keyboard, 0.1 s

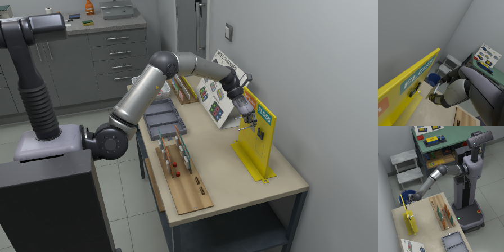R 233 655 969, 34 94 10, 30 0 -95, 15, tips 13 20 104, 13 58 105, 5 37 52, -8 36 47. Base. Camera 1744, -1 57 82, 100 1 0

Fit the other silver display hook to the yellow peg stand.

> d8 w3 x15
